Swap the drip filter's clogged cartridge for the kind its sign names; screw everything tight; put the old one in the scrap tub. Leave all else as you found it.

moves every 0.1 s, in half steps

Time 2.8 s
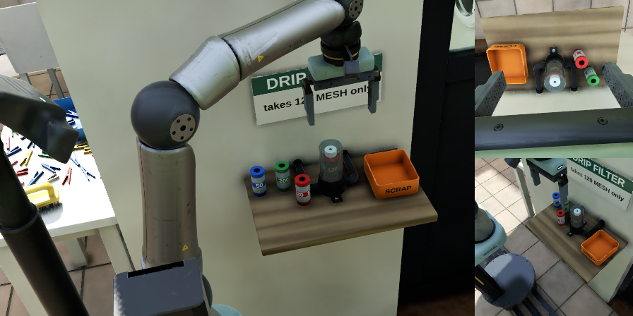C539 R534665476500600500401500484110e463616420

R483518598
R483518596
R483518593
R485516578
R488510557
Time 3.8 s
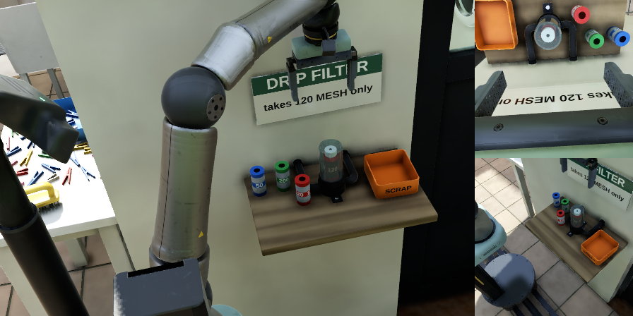C539 R528671506500600500401500485110e472620436

R503510500500518500500
R503526497500542500500
R506546497500566500500
R505556494500586500500
R507564495500596500500
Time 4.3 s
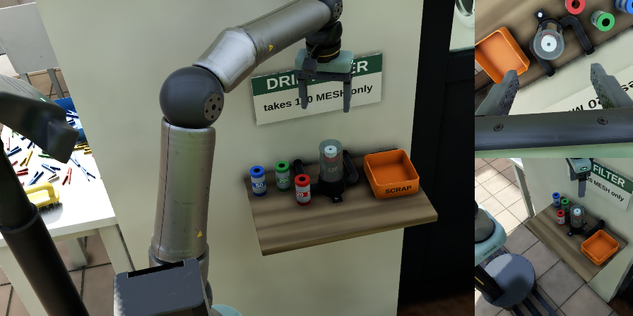C539 R529682505500600500409500541080e471620436

R507566495500598500500
R507564495501596499500
R507562495501594499500
R504562496500588500500
R503564497500580500500e509504508
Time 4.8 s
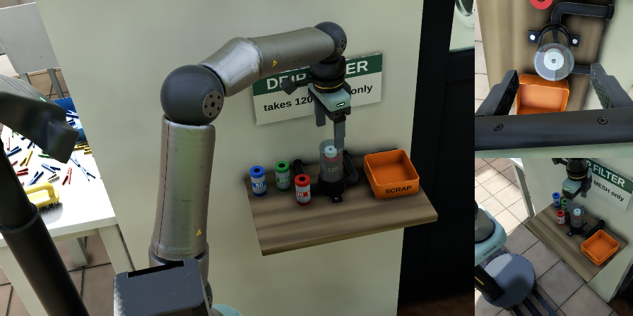C539 R531700504500600500474500597080e471621439

R500564500500572500500
R501562499500568500500
R500556500500560500500
R500546500500550500500
R500530500501532499500
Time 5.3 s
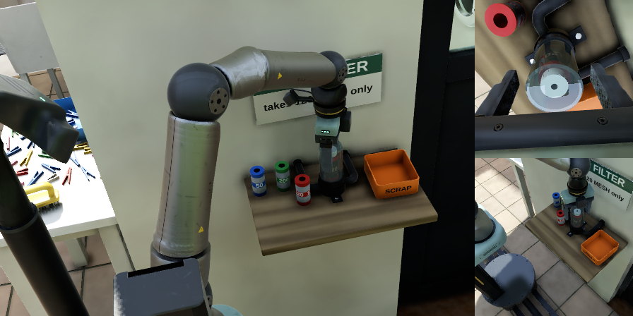C539 R531715504500600500530500595080e473623443

R499512501501512499500
hold
R500498500500500500500
R501498499500500500460
R500500500500500500460
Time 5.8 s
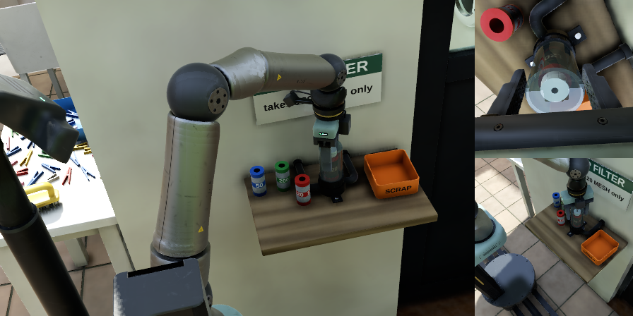C539 R531715504500600500533500594053e473623443

R500500500500500500460
R500500500500500500490
R500500500500500500490
R500500500500470500490
R500500500500422500500
R500500500500390500500
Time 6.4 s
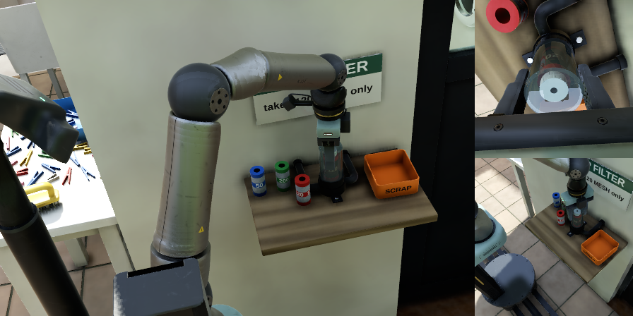C539 R531715504500600500506500600053e473623443

R500500500500384500500
R501500501500384500500
R501500501500384500500
R501500501500384500500
R501500501500384500500
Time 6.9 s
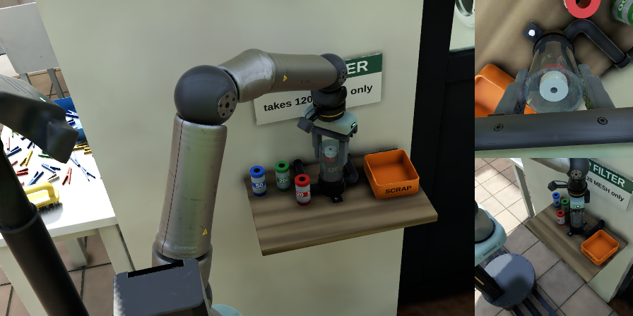C539 R531715504500600500413500550053e476623440

R501500501500386500500
R501500501500386500500
R501500501500384500500
R501500501500384500500
R501500501500386500500
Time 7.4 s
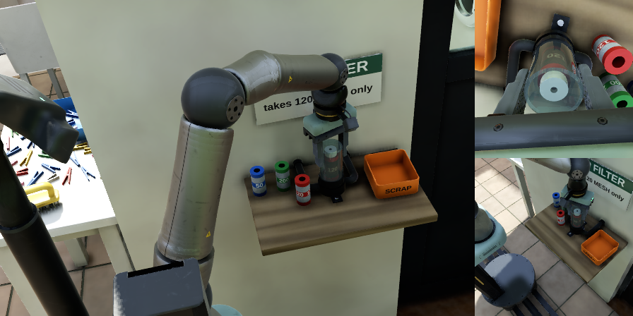C539 R531715504500600500417500445053e479623438

R501500501500386500500e516502488
R501500501500384500500
R501500501500384500500
R500500500500386500500
R500500500501386499500
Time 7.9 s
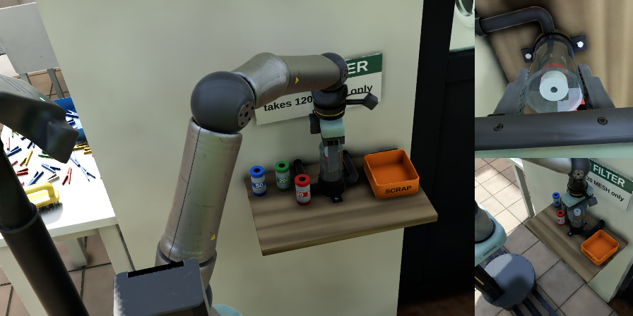C539 R531715504500600500512500401053e483623435

R500500500500416500500
R500500500500462500500
hold
hold
R500500500500500500513
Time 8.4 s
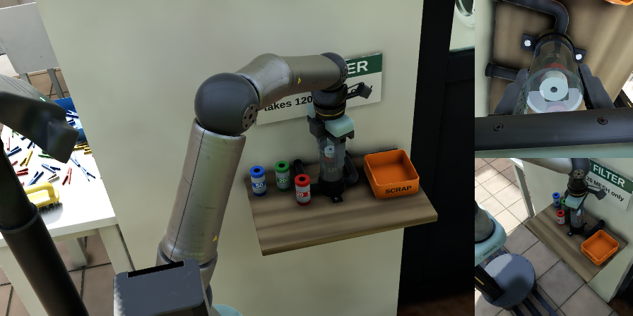C539 R531715504500600500548500413053e484623434

hold
hold
hold
R500500500500510500500
R500500500500552500500
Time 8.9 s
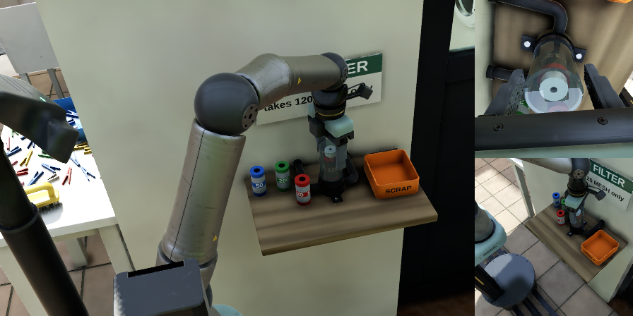C539 R531715504500600500541500409066e484623434

R500500500500590500500
R500500500500606500500
R500500500500610500500
R500500500500608500500
R500502500500608500500
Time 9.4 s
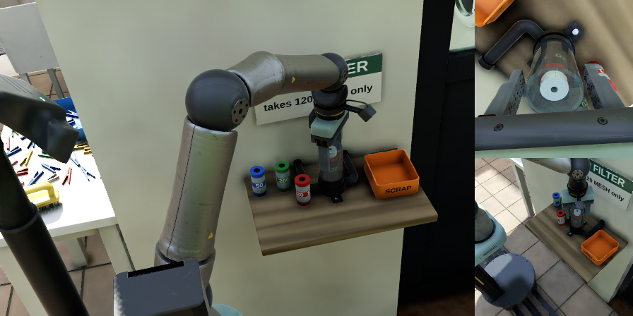C539 R531715504500600500444500417066e481623437

R500502500499610499500
R500500500500610500500
R500498500500608500500e494500503
R500500500500608500500
R500502500500608500500
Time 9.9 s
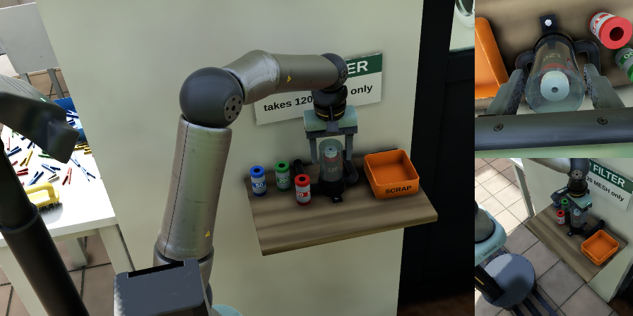C539 R531715504500600500400500508066e478623439

R499500501500608500500
R500500500500608500500
R500500500500610500500
R500500500500610500500
R500500500500608500500
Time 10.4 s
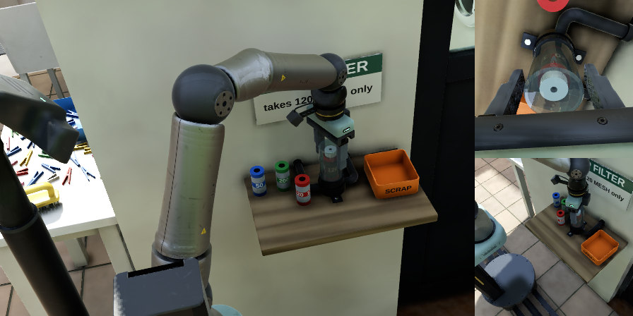C539 R531715504500600500457500590066e475623441

R500500500500608500500
R500500500500604500500
R500500500500584500500
R500500500500558500460
R500500500500530500460
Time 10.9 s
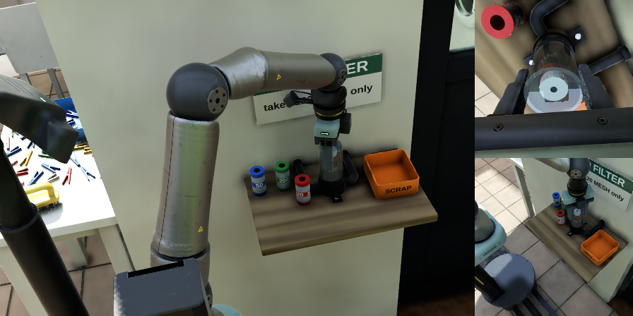C539 R531715504500600500529500596053e472623444

R500500500500508500460
R500500500500500500490
R500500500500488500490
R500500500500446500490
R500500500500404500500
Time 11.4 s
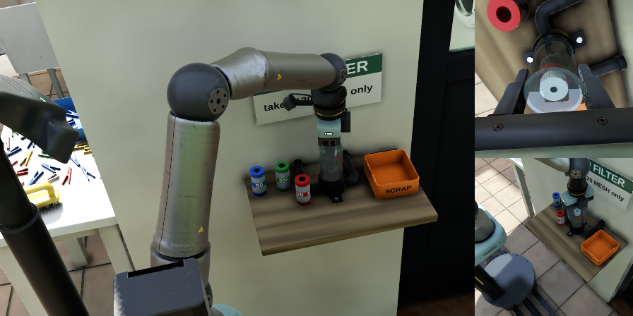C539 R531715504500600500505500600053e473623443

R500500500500388500500
R500500500500386500500
R500500500500384500500e518500487
R500500500500384500500
R500500500500384500500
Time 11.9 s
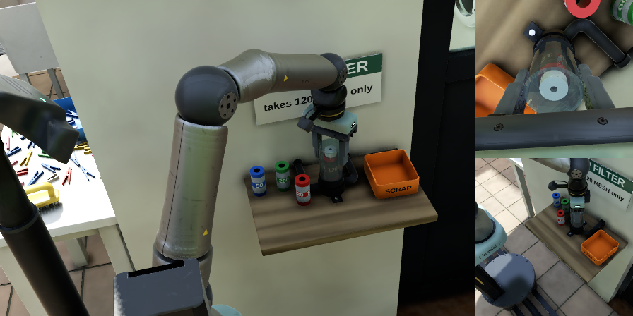C539 R531715504500600500413500550053e476623440

R500500500500384500500
R500500500500386500500
R500500500500386500500
R500500500500386500500
R500500500500384500500
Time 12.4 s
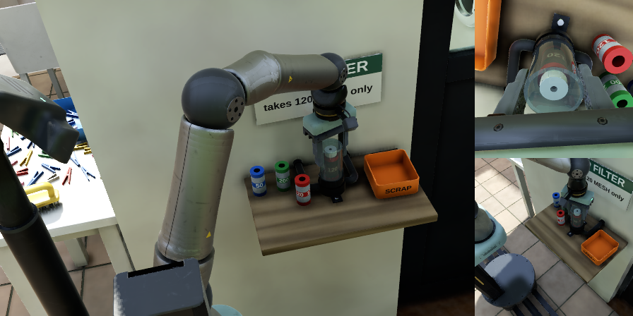C539 R531715504500600500417500445053e479623438

R500500500500384500500
R500500500500386500500
R500500500500386500500
R500500500500384500500
R500500500500384500500
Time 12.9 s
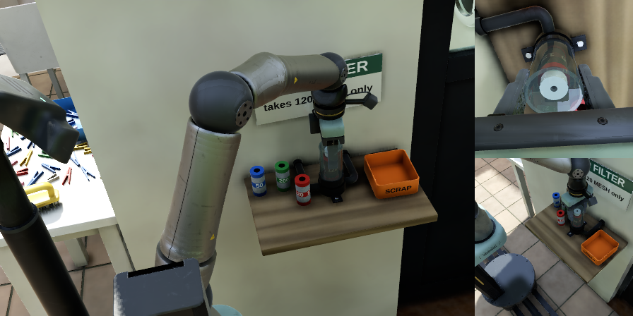C539 R531715504500600500512500401053e482623435

R500500500500396500500e518502487
R500500500500438500500
hold
hold
R500500500500500500513
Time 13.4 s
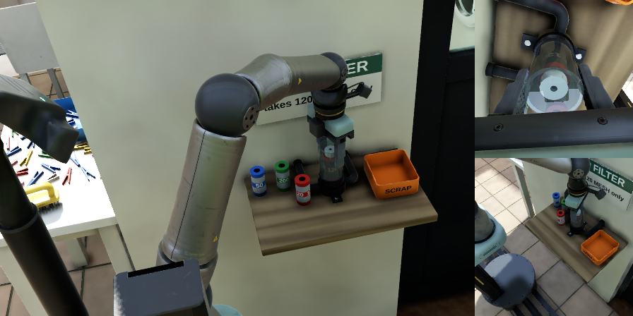C539 R531715504500600500549500413053e484623434

hold
hold
hold
hold
R500500500500530500500
R500500500500574500500
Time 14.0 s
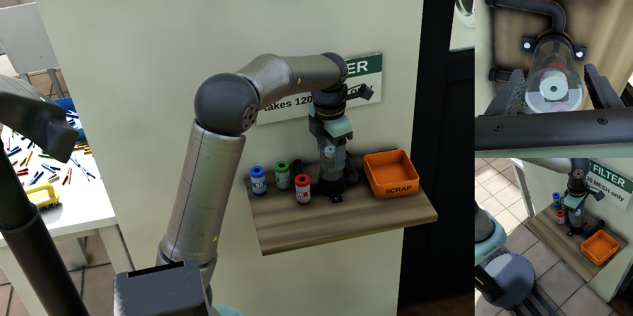C539 R531715504500600500533500405066e484623434

R500500500500602500500
R500500500500608500500
R500502500500608500500
R500502500500608500500
R500500500500610500500
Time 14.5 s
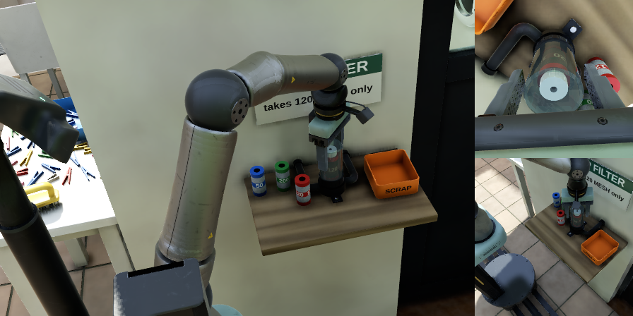C539 R531715504500600500435500424066e480623436

R500498500500610500500
R500500500500608500500
R500500500500608500500
R500500500500610500500
R500500500500610500500
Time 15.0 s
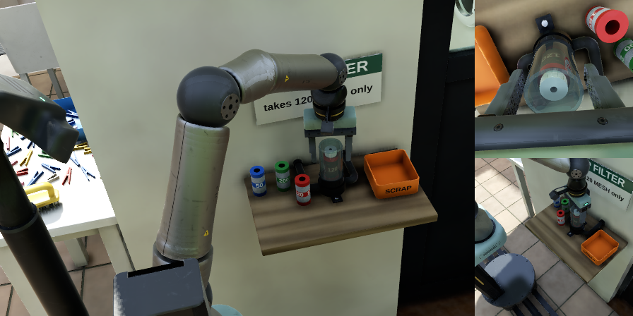C539 R531715504500600500402500518066e477622439

R500500500499608501500
R500500500499608501500
R501500501500608500500
R500500500500608500500
R500500500500610500500e494500503
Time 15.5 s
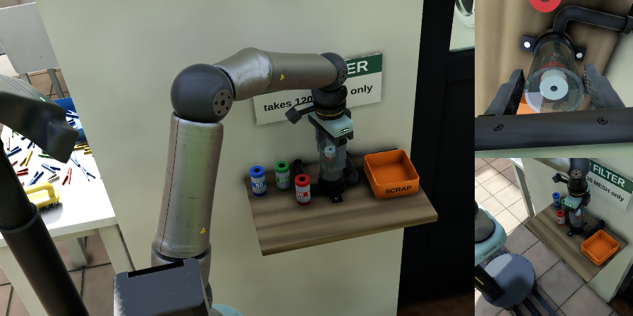C539 R531715504500600500466500594066e474623442

R500500500500610500500
R500500500500594500500
R499500501500570500460
R500500500500544500460
R500500500500518500460
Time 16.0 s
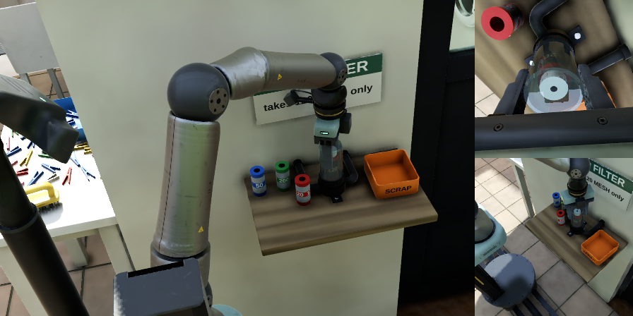C539 R531715504500600500533500594053e473623443

R500500500500504500490
R500500500500498500490
R500500500500468500490
R500500500500422500500
R500500500500394500500
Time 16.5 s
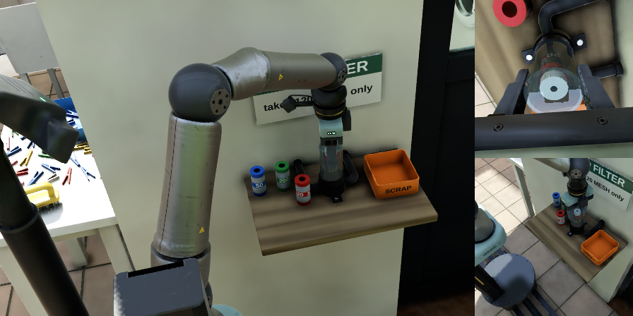C539 R531715504500600500495500600053e473623443

R500500500500386500500
R500500500500384500500
R500500500500384500500
R500500500500384500500
R500500500500386500500
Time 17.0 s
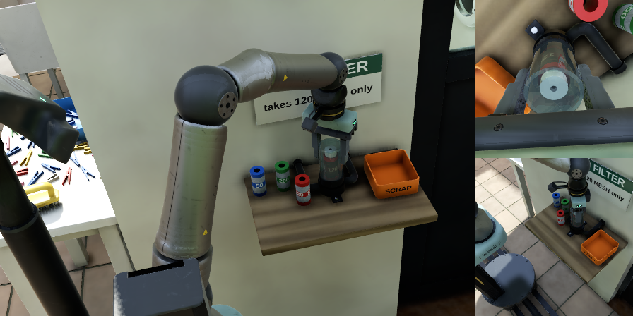C539 R531715504500600500408500540053e476623440

R500500500500386500500
R500500500500384500500
R500500500500384500500
R500500500500386500500
R500500500500386500500e518502487
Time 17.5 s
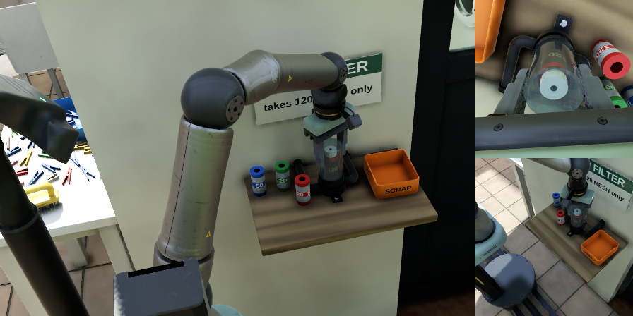C539 R531715504500600500423500436053e479623438

R500500500500384500500
R500500500500384500500
R500500500500386500500
R500500500500386500500
R500500500500384500500
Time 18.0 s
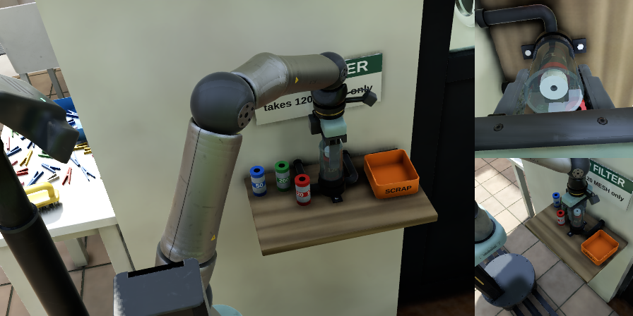C539 R531715504500600500523500403053e483623435

R500500500500414500500
R500500500500464500500
R500500500500492500500
hold
R500500500500500500513
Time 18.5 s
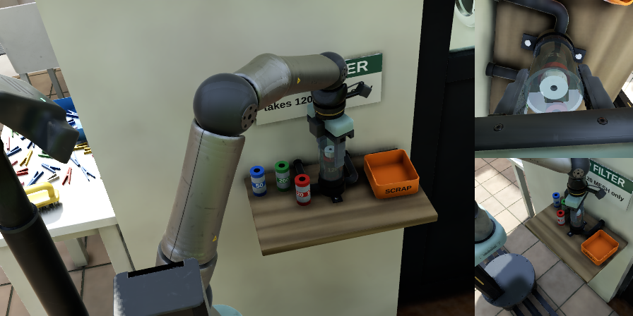C539 R531715504500600500549500413053e484623434

hold
hold
hold
hold
R500500500500530500500
R500500500500574500500
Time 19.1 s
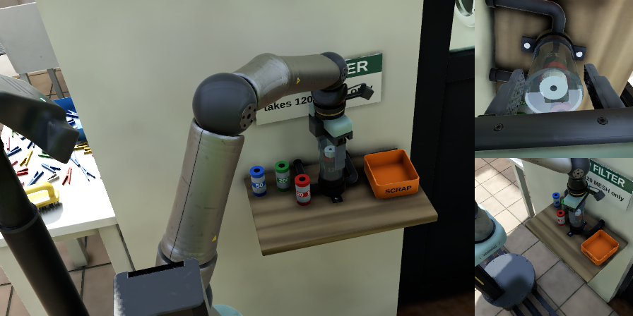C539 R531715504500600500540500408066e483623434

R500500500500600500500
R500500500500608500500
R500500500500610500500
R500500500500610500500
R500500500500608500500
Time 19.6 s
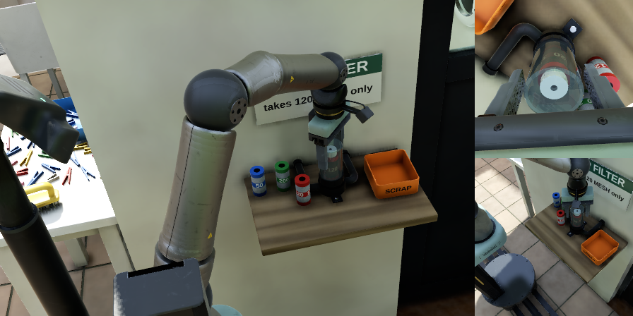C539 R531715504500600500443500418066e480623437

R500500500500608500500
R500500500500608500500
R500500500500610500500
R500500500500610500500
R500500500500608500500
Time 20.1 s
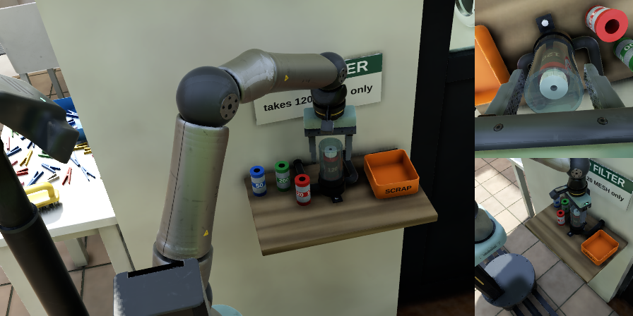C539 R531715504500600500402500518066e477623439

R500500500500608500500e496500504
R500500500500610500500
R501500499500610500500
R499500501500608500500
R500500500500608500500
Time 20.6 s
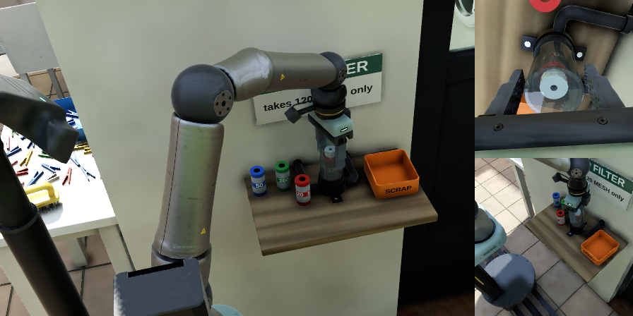C539 R531715504500600500467500594066e475623441

R500500500501608501500
R500500500500594500500
R500500500500572500460
R500500500500544500460
R500500500500516500460
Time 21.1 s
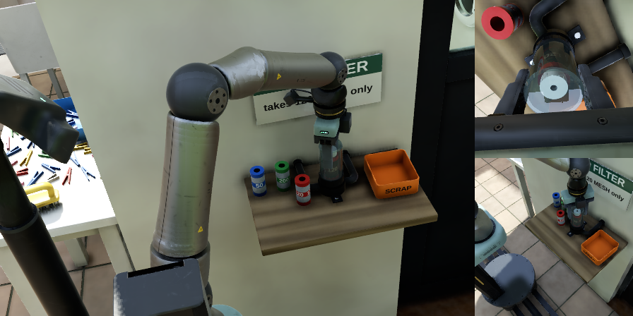C539 R531715504500600500533500594053e472623443

R500500500500502500490
R500500500500500500490
R500500500500470500490
R500500500500422500500
R500500500500392500500
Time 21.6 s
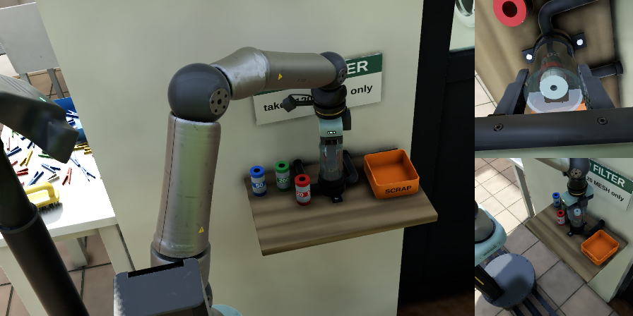C539 R531715504500600500495500600053e473623443

R500500500500386500500
R500500500500384500500
R500500500500384500500
R500500500500386500500
R500500500500386500500
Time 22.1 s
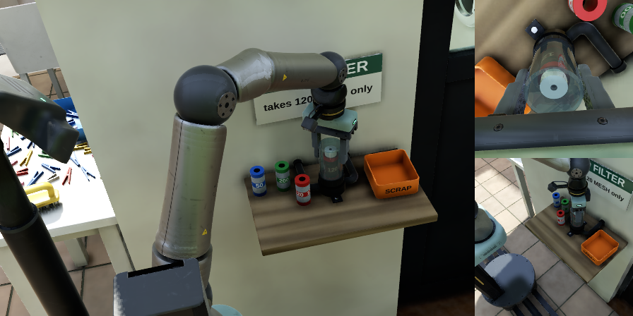C539 R531714504500600500408500540053e476623440

R500500500500384500500e516500485
R500500500500384500500
R500500500500384500500
R500500500500386500500
R500500500500386500500
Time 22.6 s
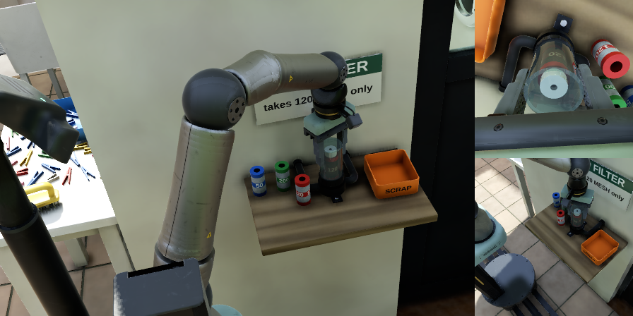C539 R531714504500600500423500436053e479623437

R500500500500384500500
R500500500500384500500
R500500500500384500500
R500500500500386500500
R500500500500386500500
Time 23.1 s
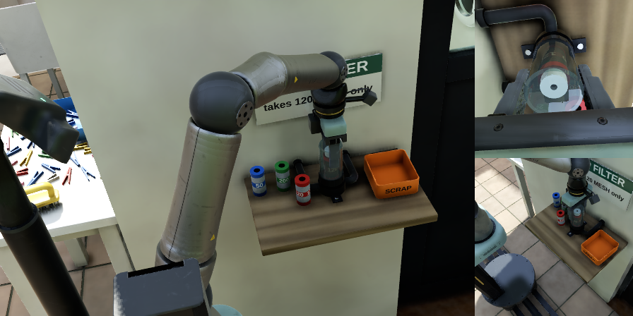C539 R531714504500600500523500403053e482623435

R500500500500414500500
R500500500500462500500
hold
hold
R500500500500500500513
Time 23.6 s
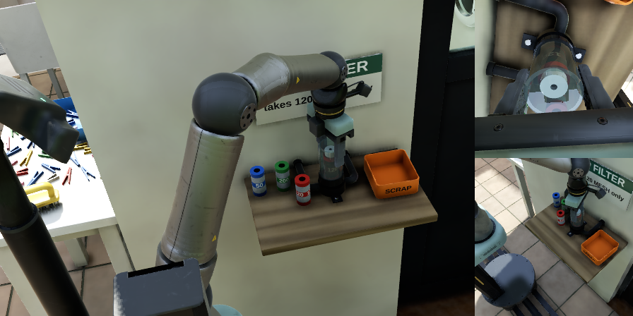C539 R531714504500600500549500413053e483623434

hold
hold
hold
R500500500500512500500
R500500500500554500500
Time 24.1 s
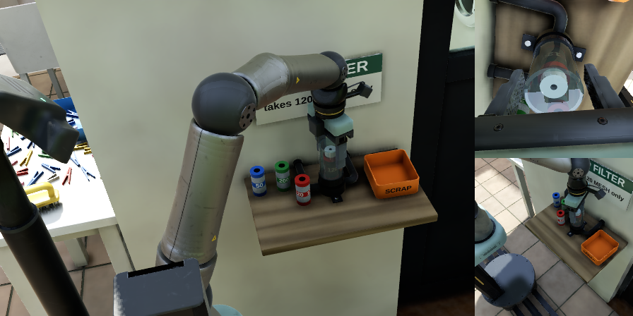C539 R531714504500600500540500408066e483623434

R500500500500596500500
R500500500500612500500
R500500500500614500500
R500500500500614500500
R500500500500616500500
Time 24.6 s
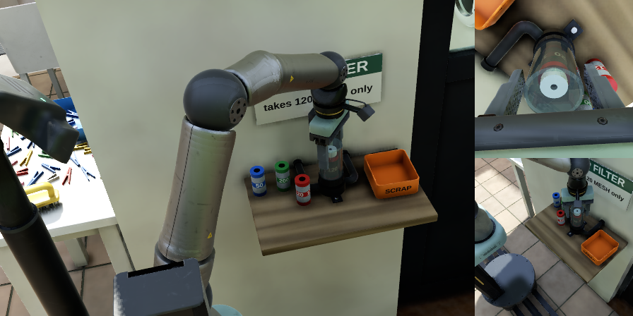C539 R531714504500600500439500421066e480623437

R500500500500616500500e495500506
R500500500500614500500
R501500499500614500500
R500500500500614500500
R500500500500616500500
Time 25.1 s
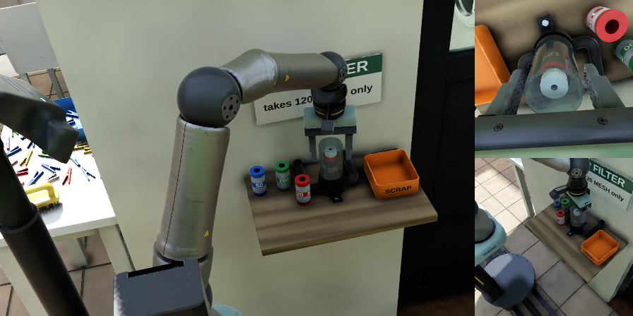C539 R531714504500600500400500508066e477622439

R500500500500616500500
R500500500500614500500
R500500500500608500500
R500500500500586500500
R500500500500560500460
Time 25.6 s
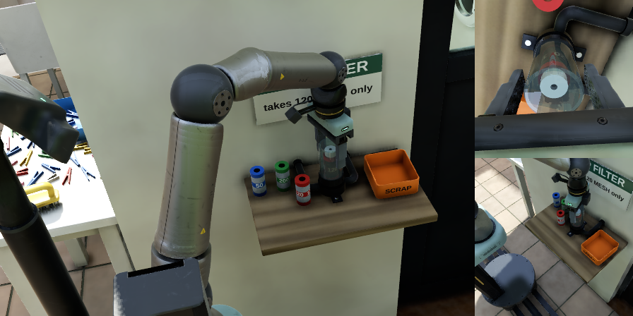C539 R531714504500600500459500591065e474623441

R500500500500530500460
R500500500500508500460
R500500500500500500490
R500500500500490500490
R500500500500450500490
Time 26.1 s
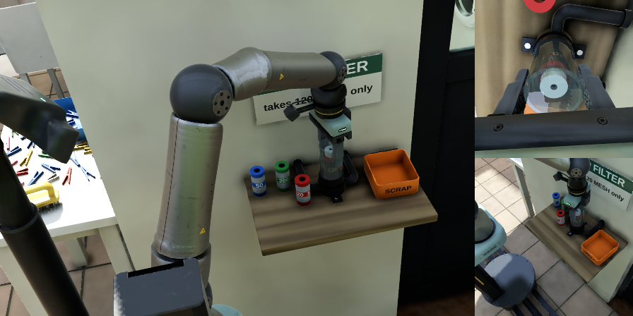C539 R531714504500600500458500591053e474623442

R500498500500410500500
R500498500500396500500
R500498500500394500500
R500498500500392500500
R500498500500392500500e515500487
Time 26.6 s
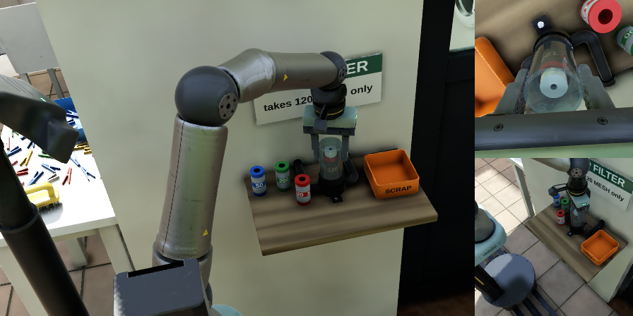C539 R531714504500600500401500514053e476622439

R500496500500392500500
R500496500500392500500
R500496500500394500500
R500496500500394500500
R500494500500392500500
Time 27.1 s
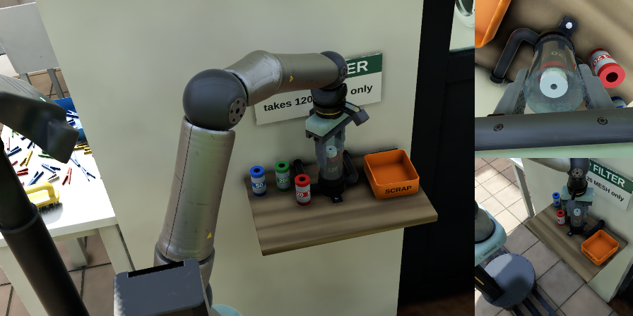C539 R531714504500600500437500422053e479623437

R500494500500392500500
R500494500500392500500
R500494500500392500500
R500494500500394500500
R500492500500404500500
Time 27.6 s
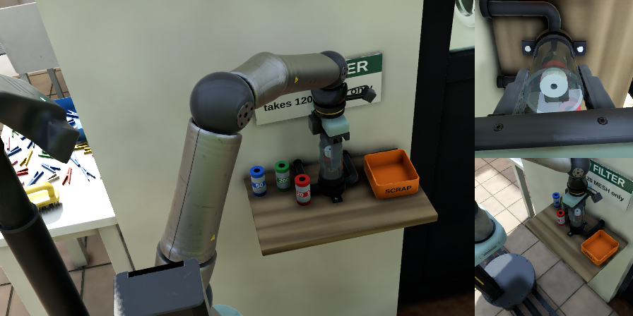C539 R531714504500600500533500406053e482623435

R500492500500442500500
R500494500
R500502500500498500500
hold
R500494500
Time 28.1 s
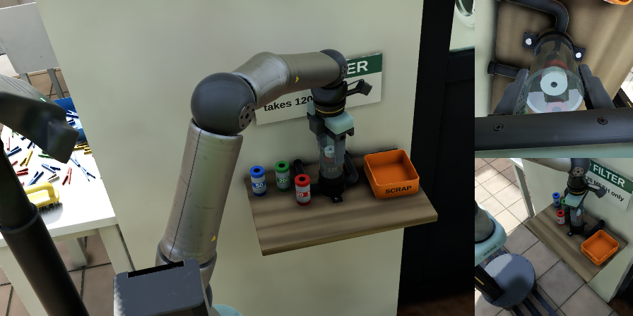C539 R531713504500600500549500413053e483623434

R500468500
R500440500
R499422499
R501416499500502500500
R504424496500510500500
